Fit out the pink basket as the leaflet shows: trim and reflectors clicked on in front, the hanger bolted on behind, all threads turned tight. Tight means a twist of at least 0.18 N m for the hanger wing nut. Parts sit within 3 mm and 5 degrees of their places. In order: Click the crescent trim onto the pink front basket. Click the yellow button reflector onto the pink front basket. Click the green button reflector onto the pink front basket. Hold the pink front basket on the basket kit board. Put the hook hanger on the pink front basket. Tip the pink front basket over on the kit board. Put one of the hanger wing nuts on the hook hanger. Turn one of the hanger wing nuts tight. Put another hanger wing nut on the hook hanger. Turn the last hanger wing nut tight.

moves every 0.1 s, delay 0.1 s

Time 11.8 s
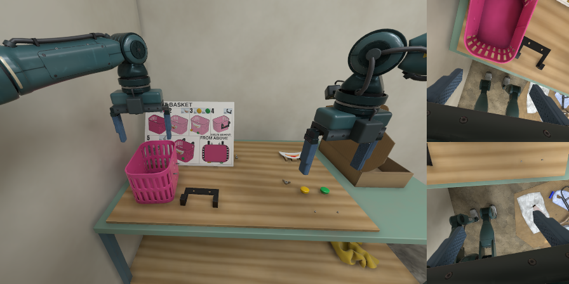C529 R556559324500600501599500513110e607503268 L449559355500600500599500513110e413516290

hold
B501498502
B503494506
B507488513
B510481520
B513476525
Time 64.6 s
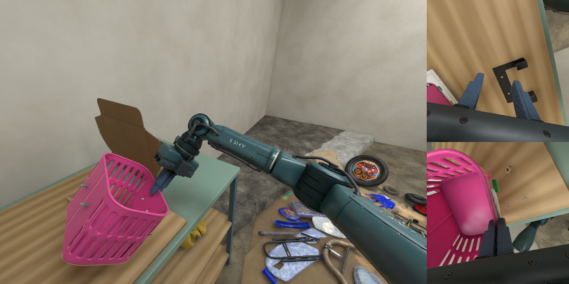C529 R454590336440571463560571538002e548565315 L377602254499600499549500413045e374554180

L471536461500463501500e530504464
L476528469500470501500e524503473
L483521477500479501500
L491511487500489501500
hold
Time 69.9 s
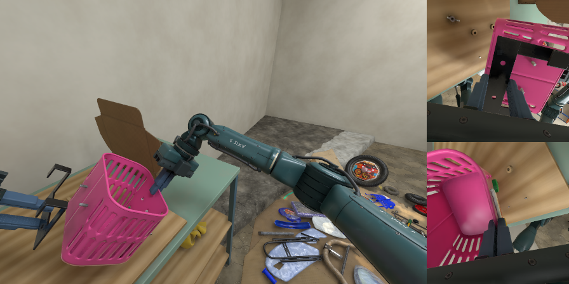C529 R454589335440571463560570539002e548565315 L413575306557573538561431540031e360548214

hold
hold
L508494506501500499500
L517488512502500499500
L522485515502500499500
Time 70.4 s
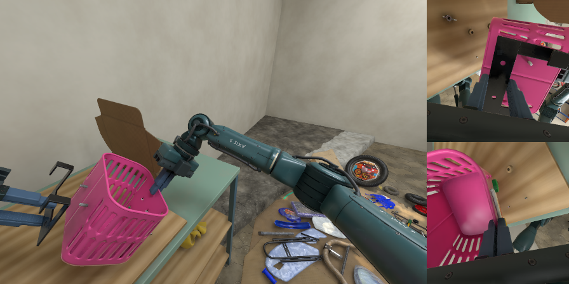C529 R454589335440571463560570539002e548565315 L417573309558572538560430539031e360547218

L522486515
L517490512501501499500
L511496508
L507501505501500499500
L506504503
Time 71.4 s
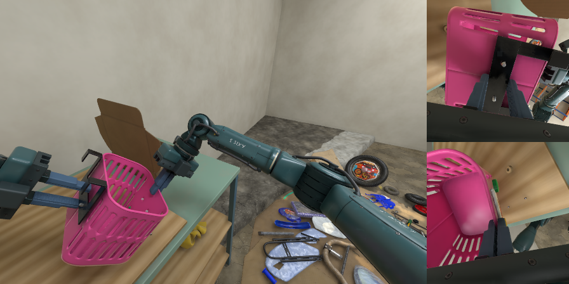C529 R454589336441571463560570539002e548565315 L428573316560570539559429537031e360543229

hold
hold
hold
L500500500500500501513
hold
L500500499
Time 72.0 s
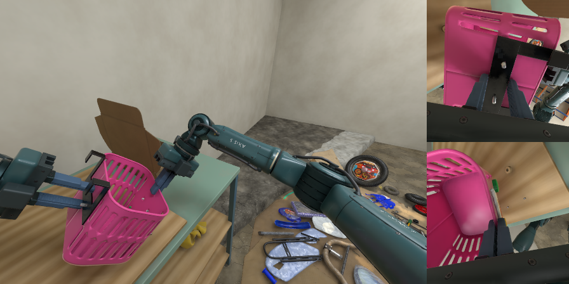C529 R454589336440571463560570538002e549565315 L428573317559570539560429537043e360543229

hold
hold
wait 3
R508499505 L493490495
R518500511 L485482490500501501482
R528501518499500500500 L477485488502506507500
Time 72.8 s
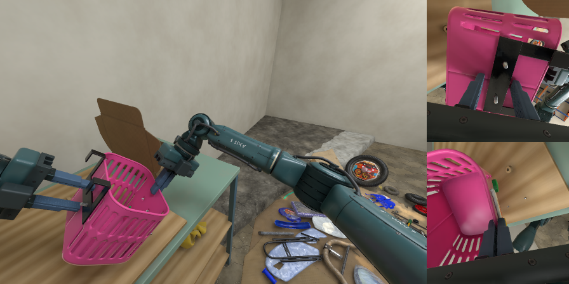C529 R456589337441571463560570539002e550565315 L426571315559570539560429537044e360543226

R531502520 L473499491505514514500
R528501519 L475523499507524523500
R521501514 L480545506508532530500
R511500508 L483556509507538532500
L483558509505540531500
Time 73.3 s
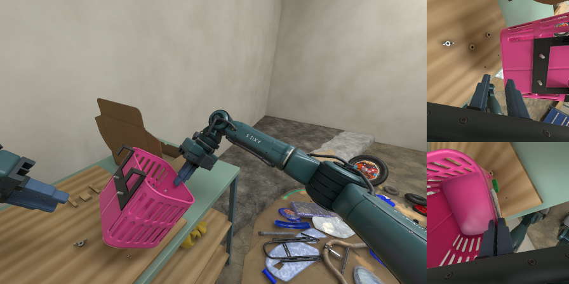C529 R470590346441572463560570539002e556564315 L414580314543586528589455501025e360542232

R500499500499500501500 L482557510502542529500e507495538
L482555509499543526500e509496539
R500499500 L483552509496542524500e511500540
L484547508494539520500e513501538
L487538507494532516500e513502533
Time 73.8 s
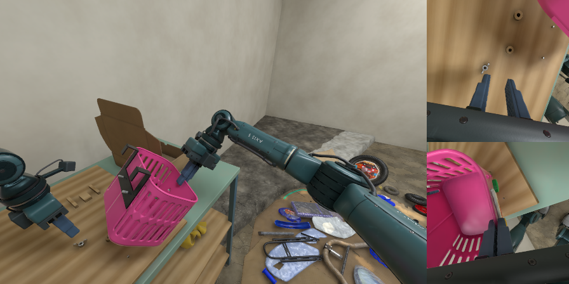C529 R470590346441572462560570538002e555564315 L404612319508600504570497429025e365542252

L490526505495524511500
L495514502497513506500
hold
hold
hold
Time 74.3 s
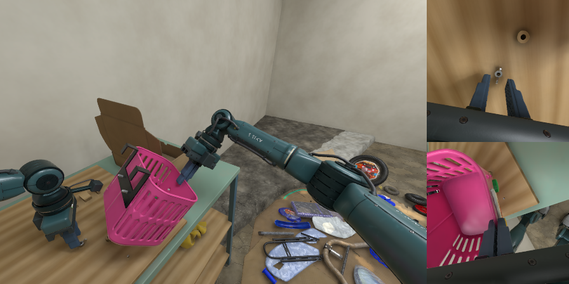C529 R470590346441571462560570538002e555564315 L401619321498600498553500415025e368542258

hold
L502504501501500498500
L503509502502501497500
L502512502
L501511501
L501511500
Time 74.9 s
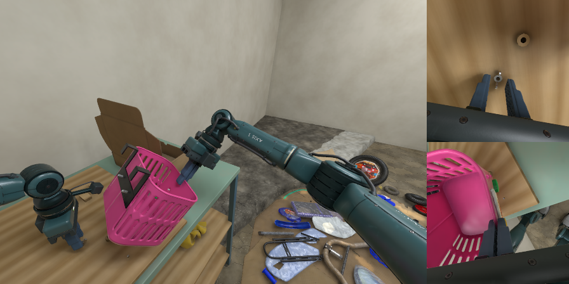C529 R470590346441571462560570538002e555564315 L402623322500600500552500415025e368544259

L500510500
L500506500
hold
L500502499500500500474
hold
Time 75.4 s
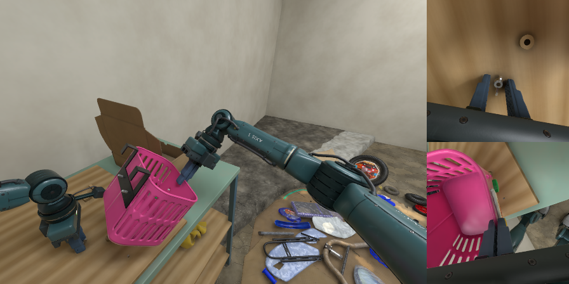C529 R470590346441571462560570538002e555564315 L402626322500600501552500415023e368545259

hold
hold
hold
hold
L501488500
L503473499501502498500
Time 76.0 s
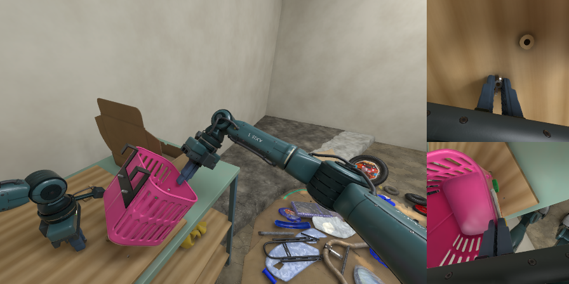C529 R470590346441571462560570538002e555564315 L402624321500600500552500415012e368545259

L510457495505506493500
L517450489509512488500e487489467
L522444486513516484500
L525442484516518482500
L526440483518518482500
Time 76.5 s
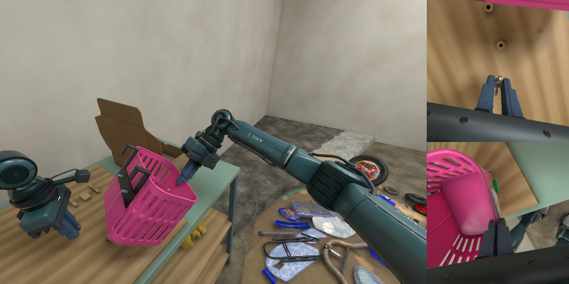C529 R470590346441571462560570538002e555564315 L410601317519597514536506407012e362541241

R498499498 L526440483519518482500
R491499493 L525442484520517484500
R481499487 L524445485520515485500
R471499481 L519455487517511488500
R467499479 L513467491512508492500
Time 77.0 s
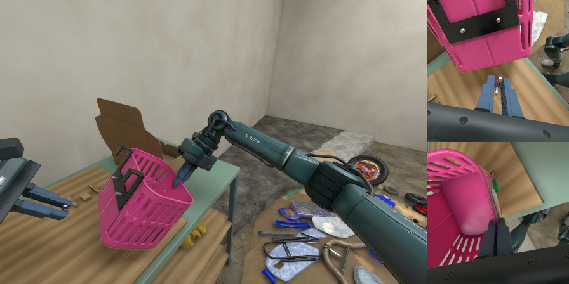C529 R463590341441572463560570538002e552565315 L423569308553577536512534407012e359545223

R470499481 L507482495507504496500
R478498485
R489499492 L501500500500500499500
R496499497
R500499500
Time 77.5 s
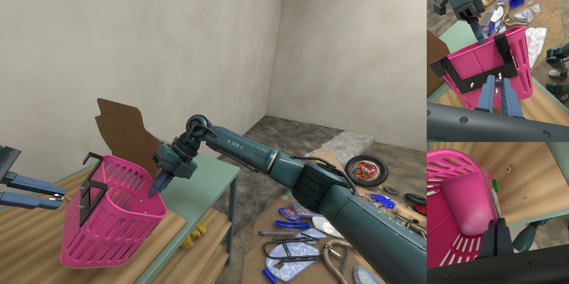C529 R453590335441572462560570538002e547565315 L425565307558572538510540409012e360545221

hold
hold
hold
R501499501
hold
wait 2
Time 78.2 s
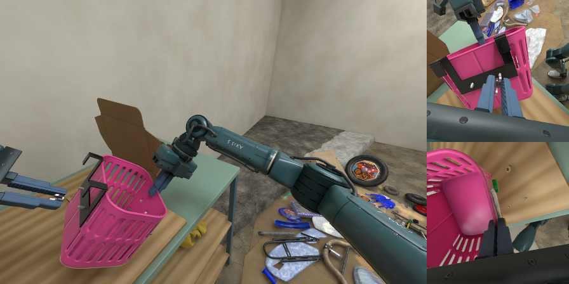C529 R453590335441571462560570538002e547565315 L425565307558572538511539409012e360545221

L502507500501501500500
L504513501502501499500
L504514502502501499500
L503509502
L504507502
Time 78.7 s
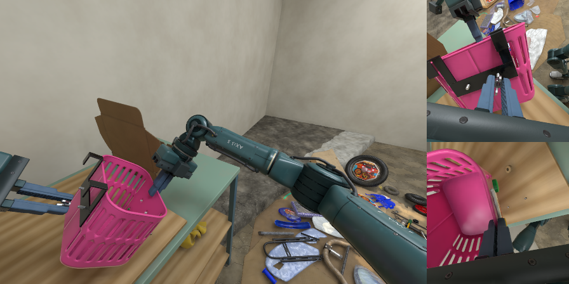C529 R453590335441572462560570538002e547565315 L427570307559571539510541409012e360546221

L505506502
L505506503
L504505503
L504506503
L505506503502502501500
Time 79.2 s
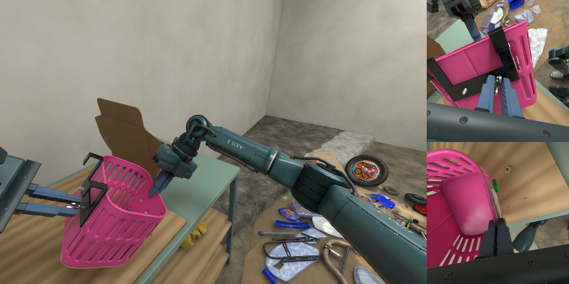C529 R453590335441572463561570539002e547565315 L429573309559571539509542410012e359546223

L504504502512514507500
L502501501522526514500
L501501500527533518500
L500501499528534519500
L500501499528535519500
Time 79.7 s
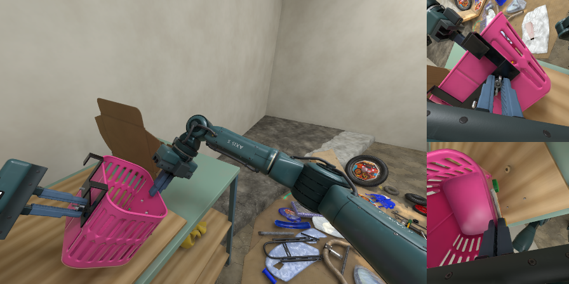C529 R453590335442572463561569539002e547565315 L430573309559570540456569443012e359546223

L501501499526533518500
R500498500 L501501500516521512500
L501501500506508505500
hold
hold
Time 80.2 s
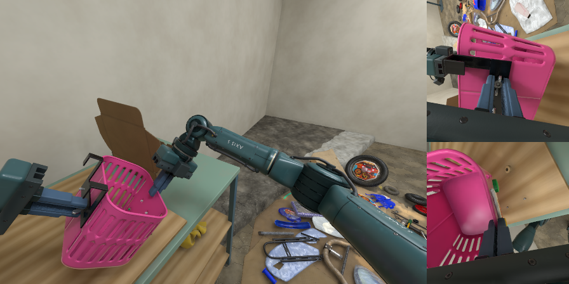C529 R453590335441572463561569539002e547565315 L430573309559570540436571471012e359546223

L500501500499500500522
hold
hold
hold
hold
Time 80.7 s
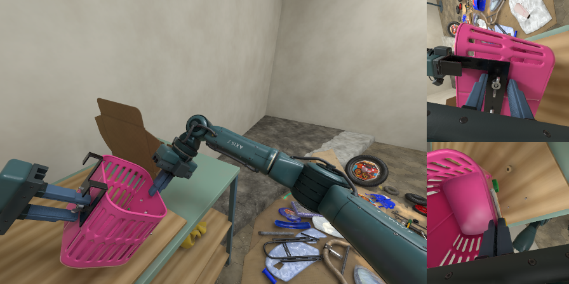C529 R453590335441571462560570538002e547565315 L430574309559571539436571470034e359546223

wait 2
L498498498
L496498496
L500499491498498499500
L504502486497496498500
L503505484496495497500
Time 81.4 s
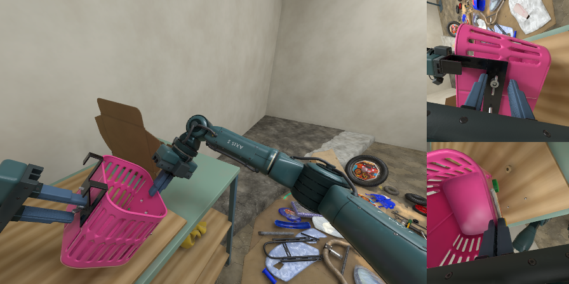C529 R453590335441572462560570538002e547565315 L429573307559571539437571468034e360546220

L498509485496496497500
L493512489496496498500
L489513493496496498500
L487510500496496498500
L487507507496496498500
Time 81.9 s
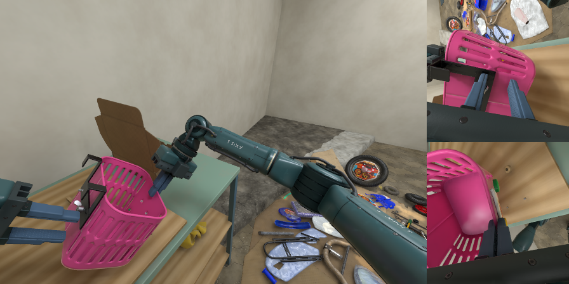C529 R453590335442572463561569539002e547565315 L427578301559570539443571458034e360548213

L489504511496496498500
L490501513496495498500
L492498515497495498500
L496494516497495498500
L503491513496495498500
